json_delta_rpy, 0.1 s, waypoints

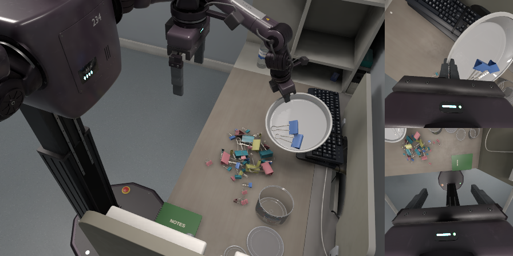R 376 12 1355, 0 0 -100, 0 -100 0, 110. L 608 440 996, 33 23 -92, 55 -83 -1, 2. Camera 563 -461 1747, -23 62 -75, 93 36 1

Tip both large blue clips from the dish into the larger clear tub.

{"right": {"position": {"x": -0.7, "y": -0.4, "z": 0.8}, "rotation": {"roll": 0.1, "pitch": -0.1, "yaw": 0.0}}, "left": {"position": {"x": 28.3, "y": -48.8, "z": 7.8}, "rotation": {"roll": 7.9, "pitch": -2.9, "yaw": -10.2}, "grip": 0.00}}
